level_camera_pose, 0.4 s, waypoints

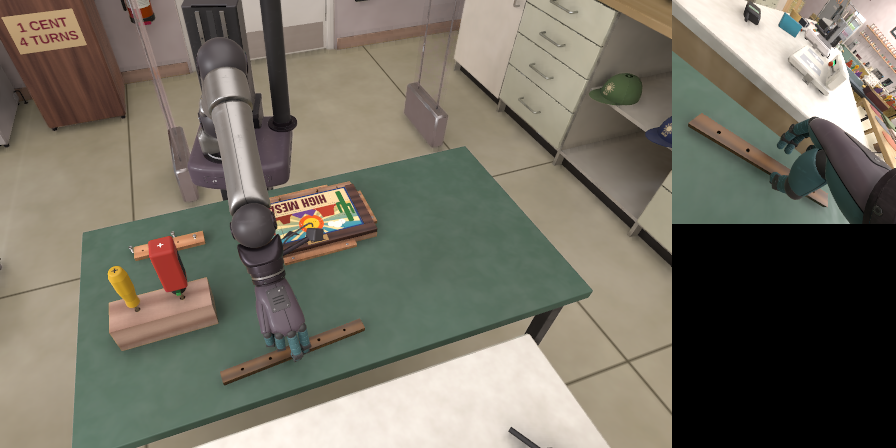R -81 777 437, 1 100 -3, 40 -3 -92, 36, tips 15 21 124, 24 72 126, 7 72 125, -10 40 66, -21 39 59. Base. Camera 1675, 0 73 69, 100 0 0
R480694359501600497540497408036t500500500i500500500m500500500r500500500l500500500 B500500500

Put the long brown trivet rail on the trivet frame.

R480702359501600497540497408036
